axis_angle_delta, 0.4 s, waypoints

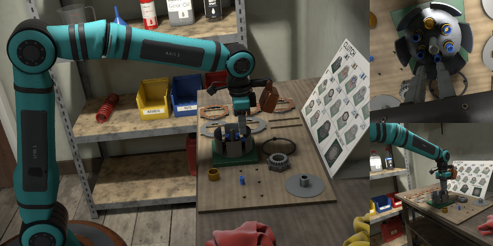R 729 -19 110, 0 0 -100, 24 97 0, 18. Camera 402 -1146 793, 12 87 -48, 97 -20 -13

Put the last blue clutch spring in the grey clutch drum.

position: -3.9 -9.6 -0.2; rotation: -0.05 0.81 -0.58 0.1; gripper: 2.6
